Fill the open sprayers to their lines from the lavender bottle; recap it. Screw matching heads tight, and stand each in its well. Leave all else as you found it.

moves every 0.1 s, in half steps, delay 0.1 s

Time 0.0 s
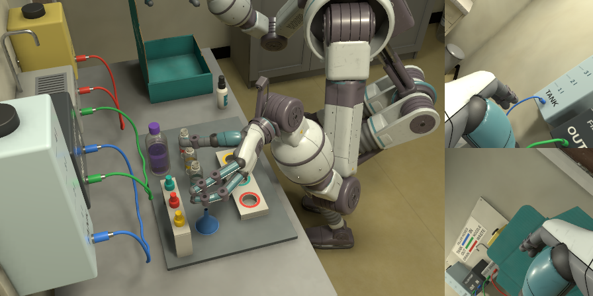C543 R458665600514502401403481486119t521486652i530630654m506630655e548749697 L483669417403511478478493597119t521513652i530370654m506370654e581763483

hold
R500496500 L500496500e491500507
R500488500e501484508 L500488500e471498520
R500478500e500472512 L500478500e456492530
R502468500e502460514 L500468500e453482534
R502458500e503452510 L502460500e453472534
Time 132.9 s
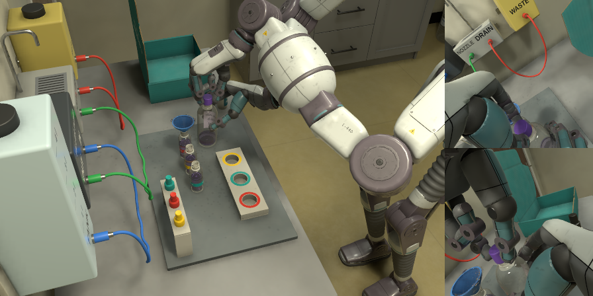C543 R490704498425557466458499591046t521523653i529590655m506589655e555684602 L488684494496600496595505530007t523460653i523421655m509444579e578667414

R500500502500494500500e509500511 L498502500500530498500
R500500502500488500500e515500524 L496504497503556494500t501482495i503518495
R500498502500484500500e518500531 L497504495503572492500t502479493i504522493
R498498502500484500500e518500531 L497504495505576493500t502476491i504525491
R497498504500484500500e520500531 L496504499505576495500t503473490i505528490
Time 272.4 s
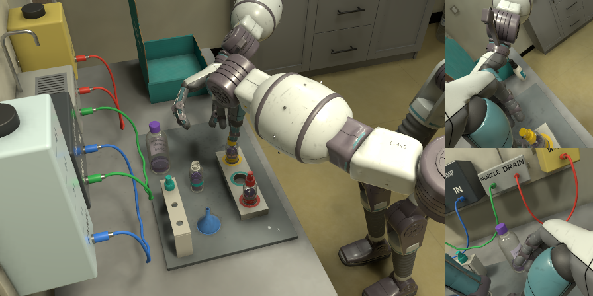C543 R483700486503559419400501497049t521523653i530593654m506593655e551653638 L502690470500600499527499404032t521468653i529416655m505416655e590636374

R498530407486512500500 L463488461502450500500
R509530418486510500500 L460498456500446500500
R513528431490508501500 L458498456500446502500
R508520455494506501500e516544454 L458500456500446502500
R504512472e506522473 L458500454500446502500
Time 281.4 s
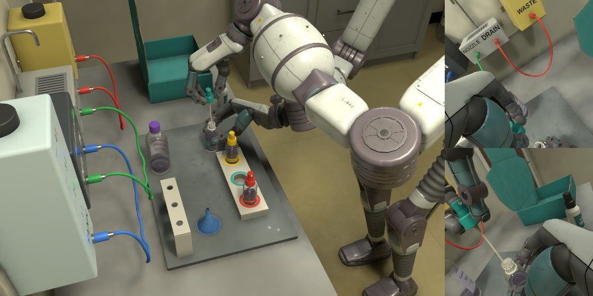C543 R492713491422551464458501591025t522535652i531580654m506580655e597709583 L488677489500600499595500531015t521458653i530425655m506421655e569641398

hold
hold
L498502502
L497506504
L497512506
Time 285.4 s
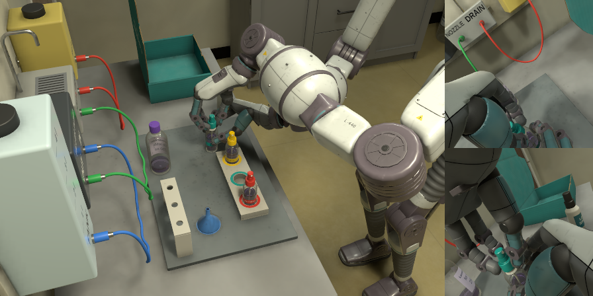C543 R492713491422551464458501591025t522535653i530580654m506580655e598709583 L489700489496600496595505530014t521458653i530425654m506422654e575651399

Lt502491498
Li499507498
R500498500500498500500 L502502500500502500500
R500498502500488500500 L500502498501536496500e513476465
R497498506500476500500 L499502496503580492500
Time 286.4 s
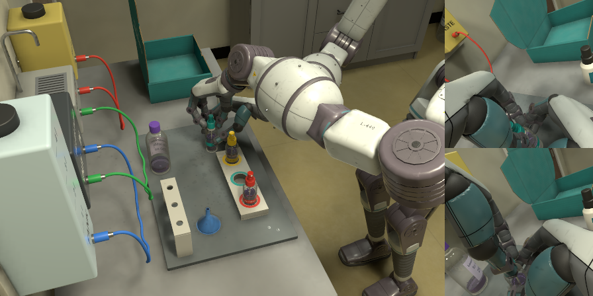C543 R492713491433551446438501578025t522535653i530580654m506580655e595705597 L490700489500600499587500451013t522458653i529426654m505422654e579637385

R499500504500478500500 L500502498502570498500
R499500504500478500500 L500502498502568500500
R499502504500480500500 L500506498502568498500
R498498502500480500500 L498502498502568500500
R498500502500478500500 L498502500502572500500
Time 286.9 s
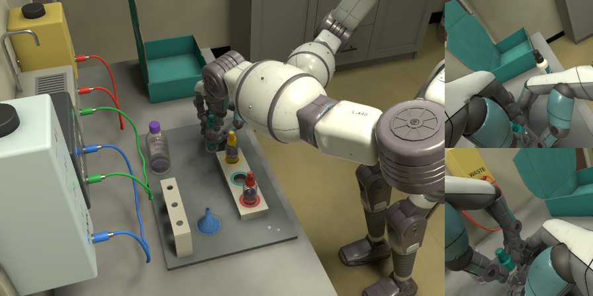C543 R492713491444551435425501566025t522535653i530580654m506580655e591699609 L490699488500600499544500410013t522458653i529426654m505422654e575627383

R496500501500476500500e475468551 L498502500500580500500e473542549
R495498503500474500500 L500502500500588498500t499491497
R495500503500472500500 L500504500498598498500
R495500503500468500500 L498502502498610500500
R494500503498464500500e460444559 L497502504498616500500e422482611
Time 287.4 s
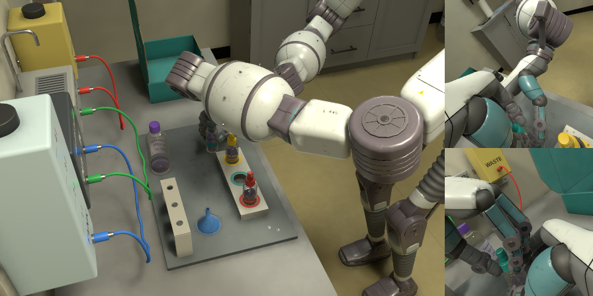C543 R492713491459551424412501548025t522535653i530580654m506580655e585692621 L490699487499600500472500404013t522458653i529426654m505422654e568633395

R494500503498464500500 L497502504498618498500
R495500503500474500500 L497500504498586498500
L500502502498544498500
R500500498
hold
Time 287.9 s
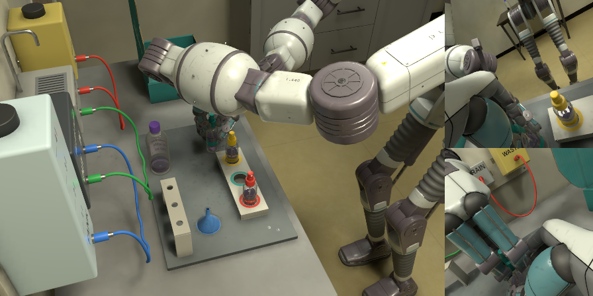C543 R492713492475550417404501529025t523534653i530580654m506579655e578681632 L489699488500600501417501444013t522458653i529426654m505422654e554630415

L500502500498500500500
Lt500493498i500504499
L499502504498498500500t500498500i500501500m500501500
L500502502500496500500t500501500i500499500m500499500
L500502500500496500500
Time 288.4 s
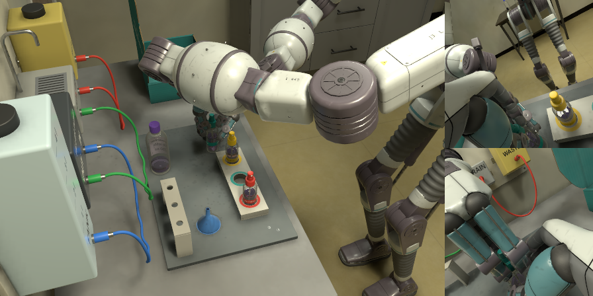C543 R492713492475550417404501529025t522534653i531580654m506579655e578681632 L489699488500600500417500444015t522459653i530426654m505422654e554629416

Rt502536487i499477492m500486495 L500502498500488500500t500501500i500499500m500498500e504498488
R500500498500512500500 L500502502500452500500i500499500
R505500497500526500500e527542461 L500502502500412500500t500502500i500496500m500497500e549516420
R509502493500534500500 L502502498502388500500t500504500i500495500m500496500
R507500493500534500500 L503498496504386501500t500504499i500495500m500498500e573512395
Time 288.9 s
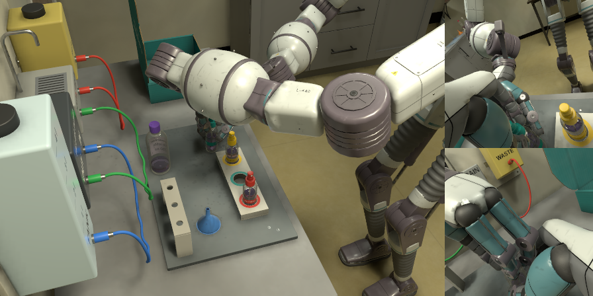C543 R492713492467550420408501539025t521535653i531580654m506580655e581685629 L489700488500600498447499415021t522462653i530423654m505419654e558631408

R507500495500532500500 L502498500504394501500t500502500m500501500e565498408
R505500497500530500500 L500498502504406501500t500501500m500501500e553478422
R505502497500528500500 L497500504504414503500
R505502497500526502500 L500502502502420502500i500501500
R505502497502524502500 L504502503502426500500e533506464
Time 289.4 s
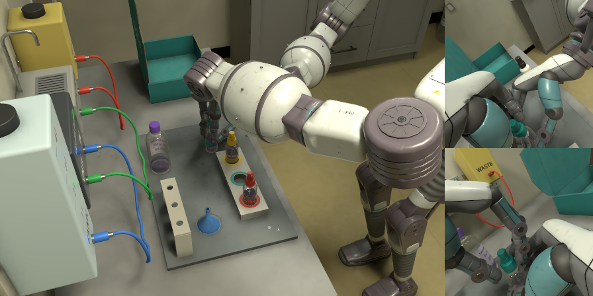C543 R492713492448551431421502561025t521535653i531580654m506580655e589696615 L489700488501600499528499404026t522465653i530419654m506419654e572629388

R505500497502524500500e517528450 L502500502502428500500t500501500i500500501e539546479
R503500496500524500500 L502502502502426500500i500499500e549592499
R503500496500524500500 L498498500500422502500e548610515
R503502496500524500500 L498500500500416502500
R503500496500526500500 L496500499498410502500
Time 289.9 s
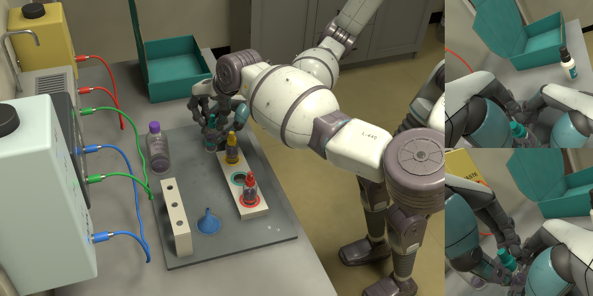C543 R492713491435551443434501575025t521535653i531580654m506580655e594702603 L489700489501600501581499441027t521466653i530419654m506418654e582642385

R503500496500528500500 L496498499498406502500
R503502494500532500500e514520423 L496500499498398502500
R503502494500534500500 L498502500496392501500
R503500494500524500500 L498498502496420501500
L500502502496462499500
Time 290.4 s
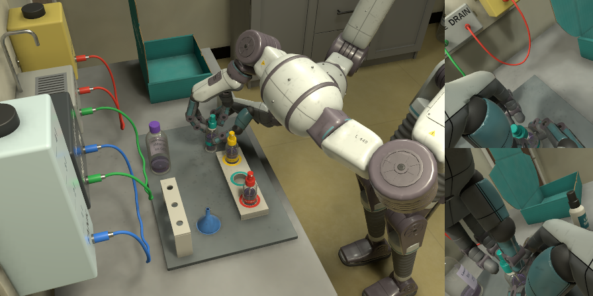C543 R492713491423551461455501589025t521535653i531580654m506580655e598708586 L489700488500600502597500522027t521466653i530418654m506418654e582658398

hold
hold
hold
R500500500500502500500
Lt500498500i500501500m500501500
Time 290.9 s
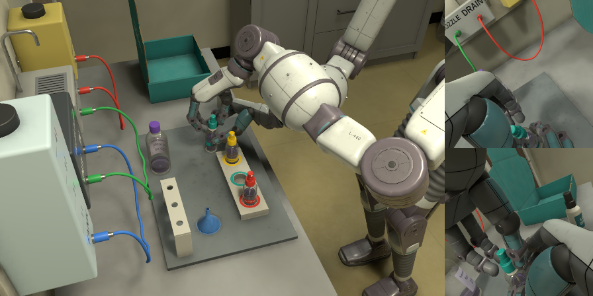C543 R492713491423551463457501590025t521535653i531580654m506580655e599709583 L489700488500600500595500530027t521466653i530418654m506418654e580661403

Lt500495500i500504500m500505500
Lt500495500
Lt500501500i500505500m500505500
L500500500500502500500t500502500i500505500m500505500
Li500505500m500505500e497494494
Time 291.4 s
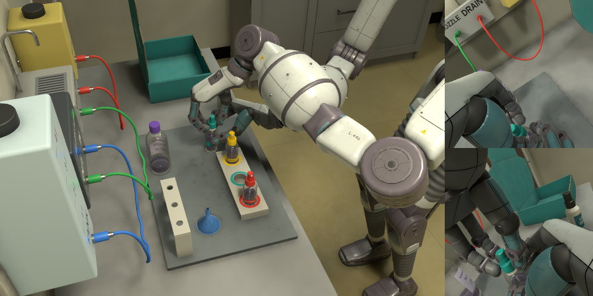C543 R492713491422551464458501591025t521535653i531580654m506580655e599709582 L489700489500600500595500530020t522464654i530423655m506424654e580661403

L500500500500502500500i500505500m500505500
Lt500497500i500501500m500500499
L500500500500502500500t500493498i500501499m500500499
hold
R500500500500498500500 L500502500500506500500t500494499i500503499m500501500
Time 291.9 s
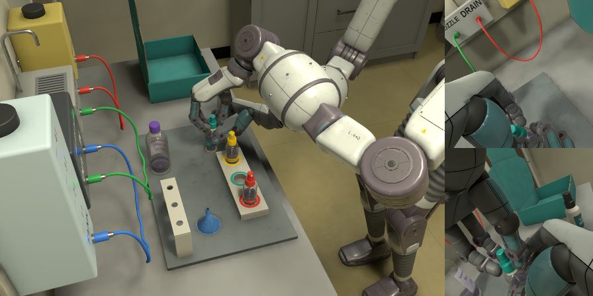C543 R492713491422551464458501591025t521535653i531580654m506580655e599709582 L489700488500600500596500529017t522464653i530426654m506427654e579660402

R500500502500488500500 L502502500500542500500i500504499m500502500
R497500506500476500500e487484563 L504504501500584500500t500494499i500505499e526456431
R497500506500468500500 L505502497500604500500t500493499
R497500506500468500500t505536487m501486494 L503502496502602500500t500492498i500505498m501503499
R497502506500472500500 L502506498504594501500i500506498
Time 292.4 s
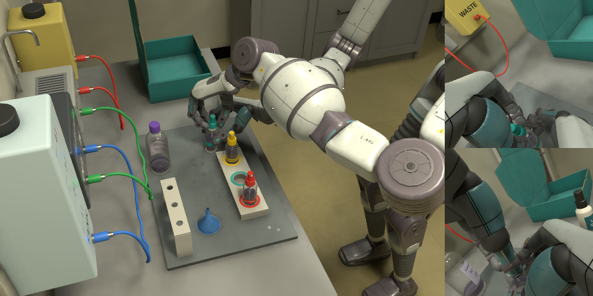C543 R492713491429551452444501583025t521534653i531580654m506580655e597707591 L489700489500600498597499474015t522462653i530427655m505427654e583653392

R497500506500474500500 L502504498504586499500t499491498e492442467
R497500506500476500500 L500504498502578498500t499492498m500504498e479436479
R495500503500476500500 L499502496502574498500
R495500503500476500500e479474554 L498502498502574498500
R497500504500476500500 L500504498502576498500
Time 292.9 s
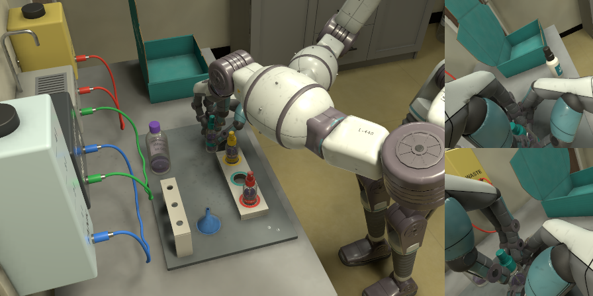C543 R492713491441551438428501569025t522534653i531580654m506579655e593701605 L490700488500600499557499418014t522461653i530427654m506427654e580639385

R497500504500476500500 L500502498502578500500
R495500503498476500500e474466555 L500502500502584498500
R495498505498474500500 L498502500500588498500
R493498505500470500500 L498502502498598498500
R493500505500466500500 L498502502498608500500e429484591
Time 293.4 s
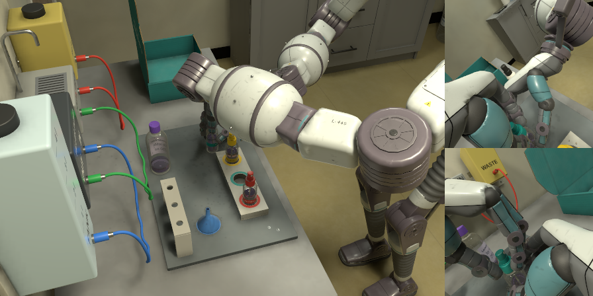C543 R492713491455551427415501553025t522534653i531580654m506579655e587694618 L490700488500600500489500401014t522461653i530427654m506427654e571638393

R493500505500464500500 L498502502498616500500
R494498503498464500500 L498502502498616498500e423456607
R497500504498474500500 L500502502499586496500
L500500502498542498500
R502500498500496500500
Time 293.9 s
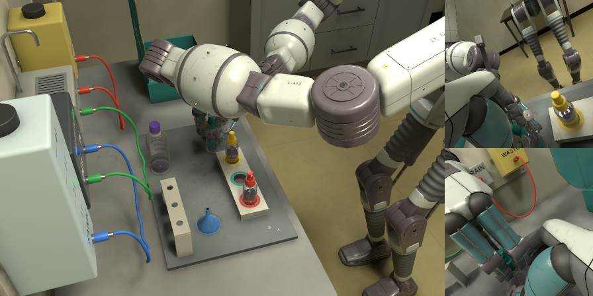C543 R491713492475550417405501530025t523534653i531580654m506579655e579682631 L489700488500600501418500443014t522462653i530427654m506427654e555631415

hold
hold
Lt500494499i499505499
Rt502536487 L500502502500496500500t500498500i500502500m500501500
Lt500501500i500499500m500499500
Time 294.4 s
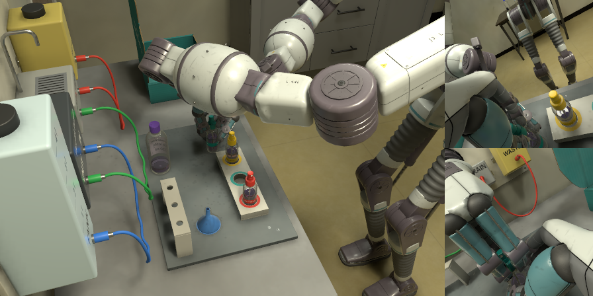C543 R492713492475550417404501529025t523534653i531580654m506579655e579681632 L489700488500600500417500444014t522462653i530427654m506427654e554631416

R500500500500502500500 L500502498500488500500
R502500498500514500500 L500502500500452500500t500501500e524508459
R504500499500526500500 L500502500500412500500t500501500i500499500m500499500
R509500495500532500500e537552449 L502500498502388500500t500503500i500497500m500497500e566522398
R509500493500534500500e534552442 L503498496502384500500t500504500i500493500m500493500
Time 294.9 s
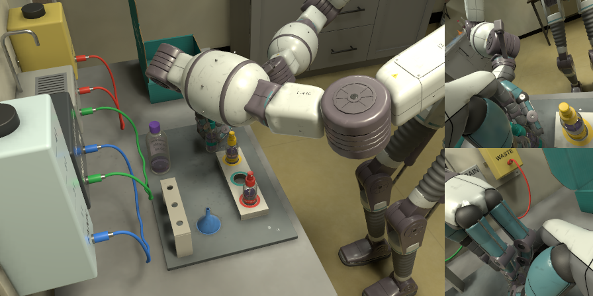C543 R491713492467550420408501539025t522534653i531580654m506579655e582685628 L489700488500600499446499416018t522464653i530425655m505425655e559632409

R507500495500532500500 L500498498504394501500i500492500m500493500
R505500497500530502500 L500498502504406501500t500501500
R505500497502528502500 L499500504504414503500t500499500i500498500e549494438
R505500495502526500500 L499500504502418502500m500496501e543498451
R505500497500524500500 L502500502502422502500e546534470
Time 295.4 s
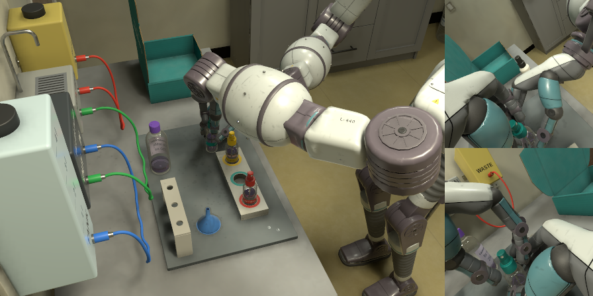C543 R492713492448551432421501561025t522534653i531580654m506579655e590696615 L489700488501600499529499404028t522467653i530417655m506418654e573634389

R503500496500524500500 L500500502502422502500i499501500m500499500e554582491
R503502496500526500500 L500502502502418500500m500501500e559612514
R503500494502528500500 L498500500502412502500i500501500e547600525
R503500496502528500500 L496498499500406502500
R505502497500530500500 L498500500498402502500
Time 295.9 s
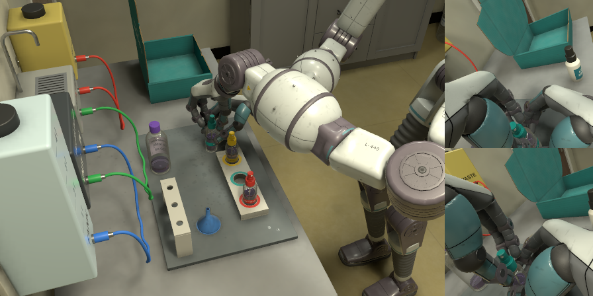C543 R492713491434551445436501577025t522534653i531580654m506579655e595703601 L489700488501600501585500447027t522466653i530419654m506418655e585651388

R503500494500532502500e514522427 L498500502498398500500
R503500492500534500500 L498500502496390499500
R503500494500528500500 L498500502496406499500e473546583
R503502496500516500500 L498500502496444501500
hold
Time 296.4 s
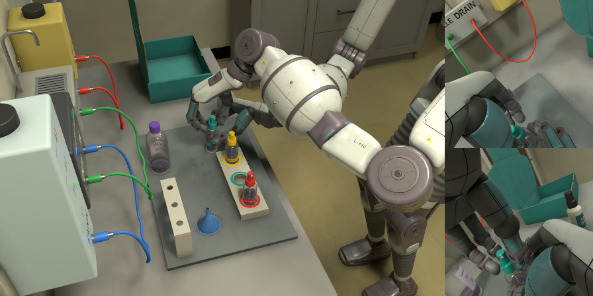C543 R492713491423551463457501590025t522534653i531580654m506579655e599709584 L489700489500600502596499527027t522466653i530419654m506418655e584666404

hold
R500498500 L502500498
Lm500501500
L500500500t500496500i500503500m500504500
Lt500495500i500504500m500505500
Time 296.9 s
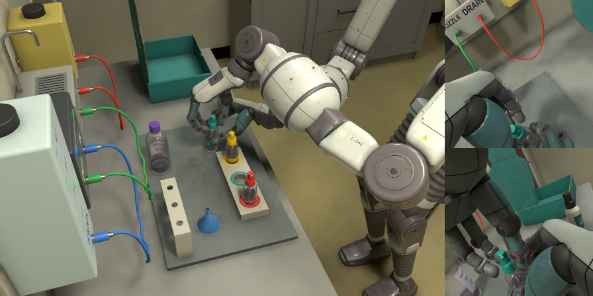C543 R492713491422551463458501591025t522534653i531580654m506579655e599709582 L489700488500600500595500531027t522466653i530419654m506418655e583667406

Rm500487496 L500500500500502500500i500505500m500506500
L500500500t500501500i500505500m500506500
L500500500500502500500i500505500m500506500
Li500505500m500505500
L500500500500502500500t500497500i499500500m500501500
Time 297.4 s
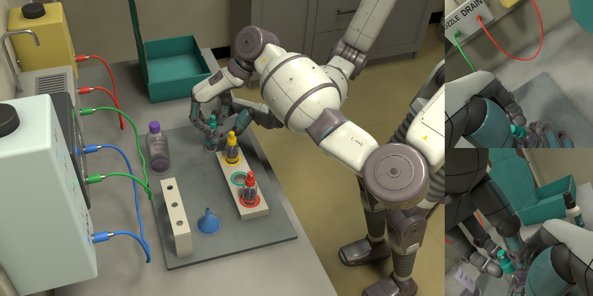C543 R492713491422551463458501591025t521534653i531580654m506580656e599709582 L489700489500600500596500529018t522465654i530426655m506427655e583667406

Lt500492498i500501499m500500499
L500500500500502500500t500490498i500502499m500501499
Lt500492498i500503499
R500500502500492500500 L500500498500530500500i500504499m500504499
R497500504500478500500 L502502498500572500500
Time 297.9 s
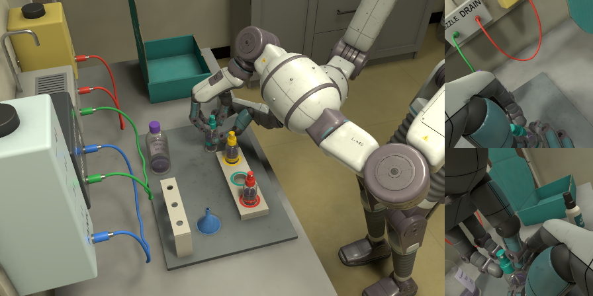C543 R492713491422551463457501590025t521535653i531580654m506580656e599709582 L489700489500600500596500527015t522463653i530427654m506427655e583666405

R497500506500470500500 L503502496500600500500t500493499i500504499e521444416
R499500506500470500500 L504502499502604500500t499491498i500505498
R497500506500470500500e480476572 L502502498502598500500i499506498m501503498
R497500506500472500500t504535488i499478492m501487495 L500502498502590500500t499491497
R497500506500474500500 L500502498502584500500e482440471
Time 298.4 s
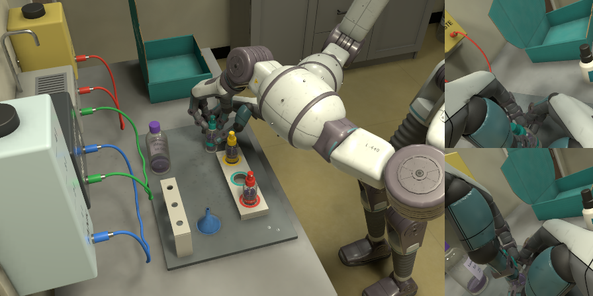C543 R492713491433551446437500578025t521534653i531580654m506580656e597705596 L489701489500600498586499449014t523462653i530427654m506428654e586655390

R497500506500476500500 L500502498504582499500t499491498i500506498
R497500504500476500500 L501502496502580498500m500504499
R497500504500474500500e476470557 L500502498502580498500
R497500506500474500500 L500502498502582498500
R495500505498474500500t503534488 L498502500500588498500
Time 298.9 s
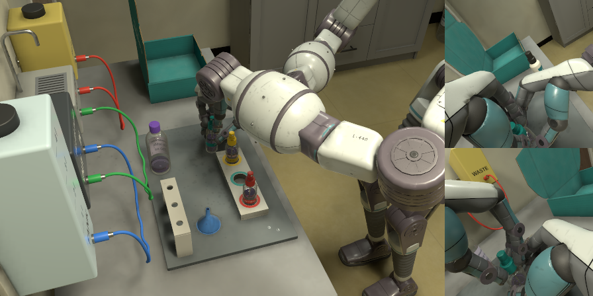C543 R492713491446551433422500563025t521534653i531580654m506580655e592699610 L490700488499600499533500405014t523461653i530427654m506428655e580644388

R495500505498472500500 L498502500500594498500
R495500505500468500500e465450564 L498502500500602498500t496493498i500508498e431480577
R495500505500466500500 L498502500500612498500
R493500505500464500500 L498502502498618500500e416456602
R493500505500464500500 L498502502498614498500t492494498e422452600
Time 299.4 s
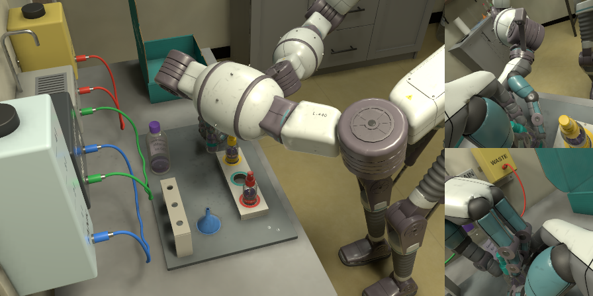C543 R492713491464551422409500542025t523534653i531580654m506579655e585689624 L490700488499600501449500414011t528459653i530425655m505430654e565640404

R495498503500474500500 L498500502496578497500
L500500500496536497500
Rt500535487i499479493m500490496
hold
hold
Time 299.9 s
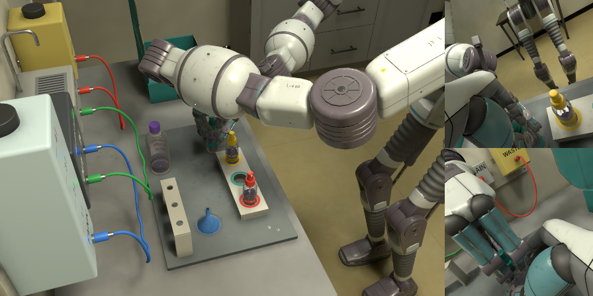C543 R492713491474551418405500530025t524533653i530580654m506578654e579682631 L490700488500600500417500444011t528460653i530427655m505429654e555634417

R500500502 L498500502500500500500t494496499i500504499m500502499
L497502504500498500500t500499500i500499500m500502499
L500500502500496500500t501501500i500498500m500501499
L502500500500488500500i500498500
Rt500534487 L500500500500452500500t499502500i500498500m500499500
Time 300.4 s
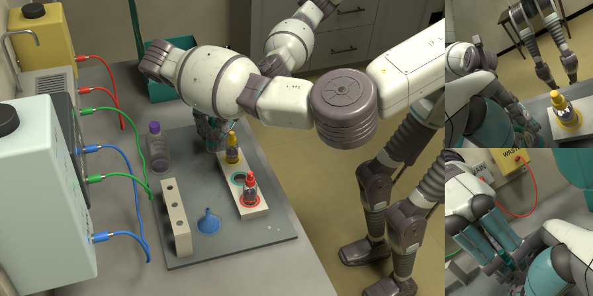C543 R492713492475551417404500529025t523534653i530580655m505579655e579682631 L489700488500600500419500442013t530460653i530426655m505428654e555634417

L498500502500412500500t499502500i500498500e551522424
L498500498502390500500t499505500i500495500m500496500
L498498498504386503500t496508500i500493500m501491500e574520397
L502500498504392501500t495505500i499494500
L500498500504402501500t494502500i499497500
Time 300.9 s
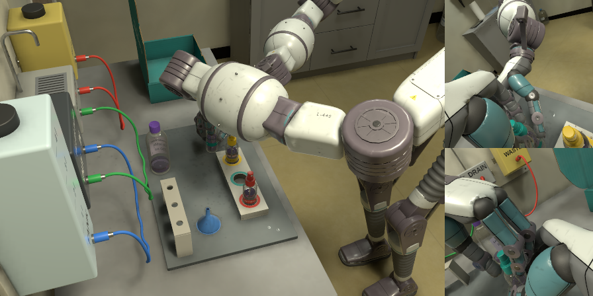C543 R492713491475551417404500529025t521535653i530580655m505580655e579681632 L489701488500600498484499401026t527467653i530419655m506422654e566638400

L500498502504410503500t496498500m500497500
L498500502502412502500i500501500e551514454
L498500502502414502500m498496501e554550477
L498502500504436503500t499499500m498496501e545564496
L500502500502466502500t499500500m499497501
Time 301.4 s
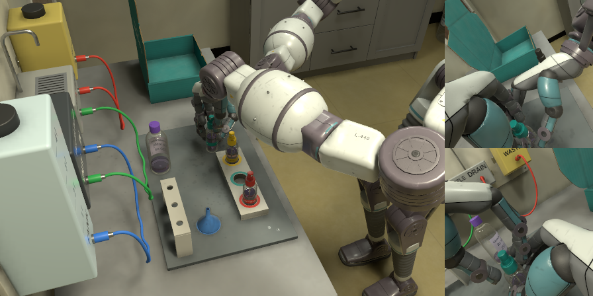C543 R492712492476550417404501529025t520535653i530580655m505580655e578681632 L489700488501600500556499417027t522466653i530418655m506418654e580643387

R500500500500500500500 Lm500499501
hold
Lm500501500
R500502500 L500502500
Lm501501499
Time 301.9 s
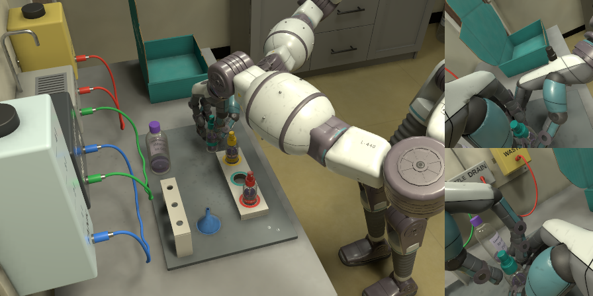C543 R492712492476550417404501529025t520535653i530580655m505580655e578681632 L489700488500600500563500422028t521466653i530418655m505417655e583648387

L500502500
L500504500
hold
hold
Lm499500501
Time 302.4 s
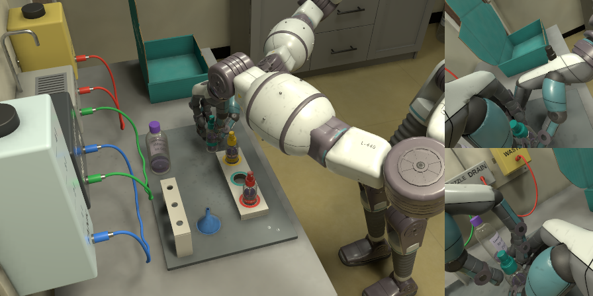C543 R492712492475550417404501529025t520535653i531580655m505580655e579681632 L489701488500600500563500422027t521466653i530418655m506418654e584648387

hold
Lt500499500i500502500
Lt500496500i500505500m500503500
L500500500500502498500i500505500m500505500
Lt500496500i500506500m500505500
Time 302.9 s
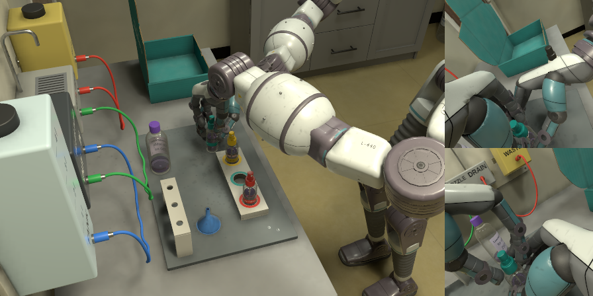C543 R492712492476550417404501529025t520535653i531580655m505580655e579681632 L489701488500600500563500422023t522464653i530421655m505420655e584648387

Rt504533488i499477492m501487495 L500500500500502500500t500496500i500503500m500505500
Lt500501500i500501500m500505500
Lm500505500
L500500500500502500500t500496499i500505499m500500499
Lt500492498i500507498m500500499
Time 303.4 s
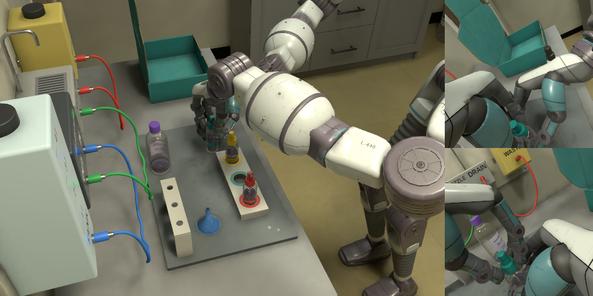C543 R492713492475550417404501529025t521535653i531580655m506580655e579681632 L489701488500600500562500421018t521463653i530423655m505428655e583648387

Lt501489498i500509498
L500500500500504500500
L500500500500530500500m500501500e484478502
L500502500500558500500i499509497
L498502498500576500500
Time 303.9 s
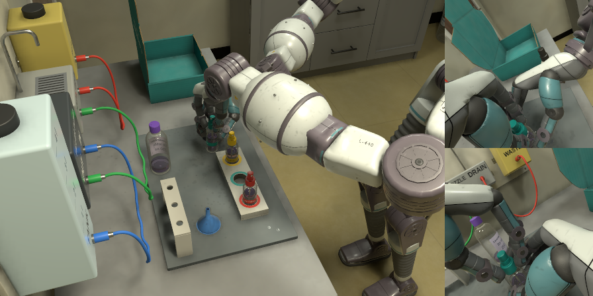C543 R492712492475550417404500529025t521535653i531580655m506580655e579681632 L489701488500600500550500414015t522461653i530424656m505428654e582647387

L500504500500586500500
L498500500498592500500
L498500502498600498500t497492497
L498500502498608498500
L498500502498616498500t494493498m501501499e418462600
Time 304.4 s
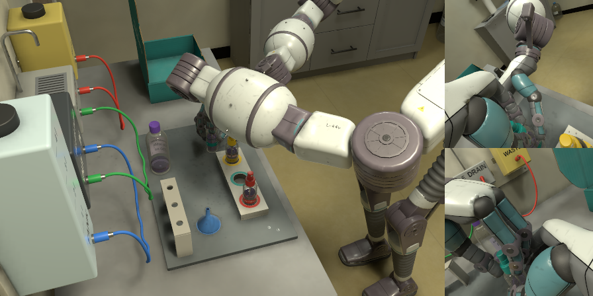C543 R492713492475551417404501529025t522535653i531580655m506580655e579682632 L489701488499600500475500403012t526459653i529425655m505428654e571643398

L500500502498620500500e416444602
L498498502498596500500t492494498i500506498m501504498
L498500502498552498500
Rt502534487i498476491m501488496 Lt491495498i500503499m500504498
L500500500
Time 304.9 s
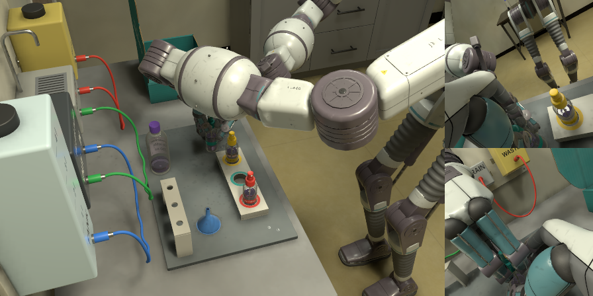C543 R491713492475550417404501529025t523535653i530581655m506579655e579681632 L489701488500600501417501444010t527457652i529428654m506426654e555635417

hold
Rt501528491i500480494m501490497 L500500502498496500500
Rt500511497i501492498m500496499 L500500502498462500500
Rt500499500i501500500m500501500 L500500502500426500500e539518435
Ri501500500 L500500498502436500500
